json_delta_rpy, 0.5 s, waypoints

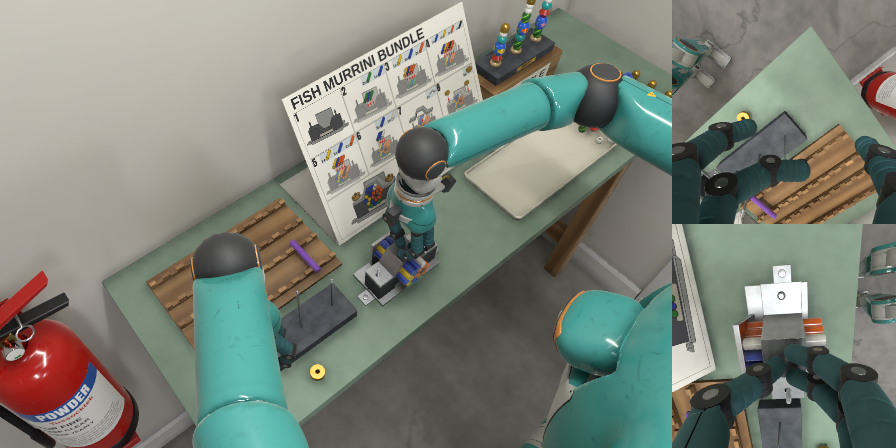R 466 5 100, 2 -1 -100, -99 14 -2, 0, tips 0 -7 146, 12 9 147, -12 9 147. L 473 323 171, -1 -1 -100, 77 64 -1, 63, tips 0 71 145, 12 -31 146, -12 12 126. Base. Camera 176 468 933, 40 -41 -82, -72 -70 0

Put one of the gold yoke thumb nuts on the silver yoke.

{"right": {"position": {"x": -36.6, "y": -77.2, "z": 20.0}, "rotation": {"roll": -0.3, "pitch": 0.4, "yaw": -0.1}, "thumb": {"thumb_x": 0.0, "thumb_y": 21.4, "thumb_z": -10.9}, "index": {"index_x": 0.0, "index_y": -17.3, "index_z": -7.8}, "middle": {"middle_x": 0.0, "middle_y": -17.3, "middle_z": -7.8}}, "left": {"position": {"x": -14.8, "y": -42.2, "z": -50.0}, "rotation": {"roll": -1.5, "pitch": -1.8, "yaw": 8.1}, "thumb": {"thumb_x": 0.0, "thumb_y": -21.2, "thumb_z": 0.3}, "index": {"index_x": 0.0, "index_y": 1.7, "index_z": 0.0}, "middle": {"middle_x": 0.0, "middle_y": -41.4, "middle_z": 21.0}}, "base": {"forward": -0.1, "left": 0.3, "turn_left": 0.0}}
